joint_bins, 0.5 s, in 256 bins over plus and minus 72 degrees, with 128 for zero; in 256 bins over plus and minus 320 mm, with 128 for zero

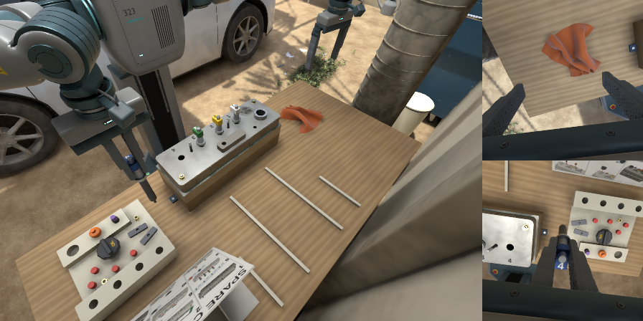R joints 110 54 -96 107 103 -96 54, 565 -319 1085, 1 -1 -100, -1 -100 1, 18. L joints 101 68 -89 105 97 -99 27, 544 447 1040, 0 0 -100, -18 -98 0, 128. Torso joints 693. Base. Camera 918 -356 1482, -43 43 -79, 70 72 1

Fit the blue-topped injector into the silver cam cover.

133 112 133 145 139 132 161 1 128 128 128 128 128 128 128 254 128 128 128 128
